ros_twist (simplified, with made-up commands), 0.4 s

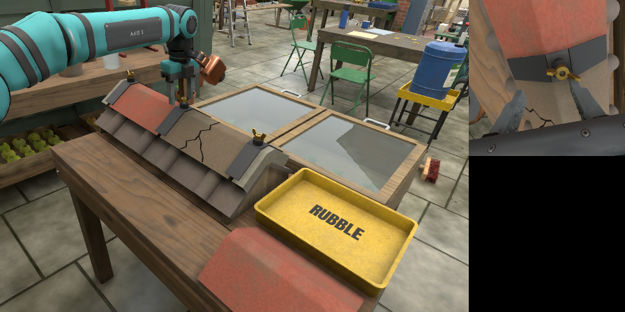R 835 132 232, 0 0 -100, 100 -7 0, 63. Base. Camera 216 -545 618, 68 49 -55, 62 -78 6

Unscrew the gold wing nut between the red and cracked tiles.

twist: {linear: {x: -0.035, y: 0.084, z: 0.000}, angular: {x: 0.00, y: 0.00, z: 0.00}}
gripper: {position: 0.064}
cmd_vel: {linear: {x: 0.000, y: 0.000}, angular: {z: -0.002}}
